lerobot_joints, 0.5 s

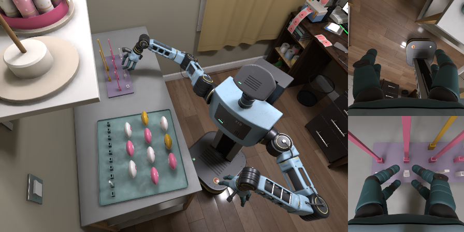R joints 122 130 -88 87 -101 79 -110, 222 -757 120, 54 -29 -79, -47 -88 0, 23, tips 19 -20 131, 19 20 131, -19 20 131, -19 -20 131. L joints 82 65 -59 131 -77 109 -23, 345 222 140, 0 0 -100, 0 -100 0, 112, tips 19 66 131, 19 -66 131, -19 -66 131, -19 66 131. Torso joints 551. Base. Camera 715 155 1157, -38 -35 -86, -72 70 3
{"right_j1.pos": 121.8, "right_j2.pos": 130.2, "right_j3.pos": -87.6, "right_j4.pos": 86.8, "right_j5.pos": -100.5, "right_j6.pos": 78.9, "right_j7.pos": -109.6, "right_grip.pos": 21, "right_thumb_x.pos": 18.8, "right_thumb_y.pos": -20.0, "right_thumb_z.pos": 131.1, "right_index_x.pos": 18.6, "right_index_y.pos": 19.7, "right_index_z.pos": 131.0, "right_middle_x.pos": -18.6, "right_middle_y.pos": 19.9, "right_middle_z.pos": 131.2, "right_ring_x.pos": -18.6, "right_ring_y.pos": -19.9, "right_ring_z.pos": 131.2, "left_j1.pos": 81.6, "left_j2.pos": 65.1, "left_j3.pos": -59.4, "left_j4.pos": 131.0, "left_j5.pos": -77.1, "left_j6.pos": 109.5, "left_j7.pos": -22.8, "left_grip.pos": 100, "left_thumb_x.pos": 18.6, "left_thumb_y.pos": 66.1, "left_thumb_z.pos": 131.0, "left_index_x.pos": 18.6, "left_index_y.pos": -66.1, "left_index_z.pos": 131.0, "left_middle_x.pos": -18.6, "left_middle_y.pos": -66.1, "left_middle_z.pos": 131.0, "left_ring_x.pos": -18.6, "left_ring_y.pos": 66.1, "left_ring_z.pos": 131.0, "t1.pos": 550.7, "forward.pos": 0.0, "left.pos": 0.0, "turn_left.pos": 0.0}

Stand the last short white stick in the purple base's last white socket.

{"right_j1.pos": 121.0, "right_j2.pos": 128.6, "right_j3.pos": -89.7, "right_j4.pos": 105.4, "right_j5.pos": -104.2, "right_j6.pos": 81.6, "right_j7.pos": -88.8, "right_grip.pos": 21, "right_thumb_x.pos": 18.8, "right_thumb_y.pos": -20.1, "right_thumb_z.pos": 131.1, "right_index_x.pos": 18.6, "right_index_y.pos": 19.3, "right_index_z.pos": 131.1, "right_middle_x.pos": -18.6, "right_middle_y.pos": 20.0, "right_middle_z.pos": 131.1, "right_ring_x.pos": -18.6, "right_ring_y.pos": -20.1, "right_ring_z.pos": 131.2, "left_j1.pos": 81.7, "left_j2.pos": 65.1, "left_j3.pos": -59.4, "left_j4.pos": 131.0, "left_j5.pos": -77.0, "left_j6.pos": 109.6, "left_j7.pos": -22.8, "left_grip.pos": 100, "left_thumb_x.pos": 18.6, "left_thumb_y.pos": 66.1, "left_thumb_z.pos": 131.0, "left_index_x.pos": 18.6, "left_index_y.pos": -66.1, "left_index_z.pos": 131.0, "left_middle_x.pos": -18.6, "left_middle_y.pos": -66.1, "left_middle_z.pos": 131.0, "left_ring_x.pos": -18.6, "left_ring_y.pos": 66.1, "left_ring_z.pos": 131.0, "t1.pos": 550.2, "forward.pos": 0.0, "left.pos": -0.1, "turn_left.pos": 0.0}
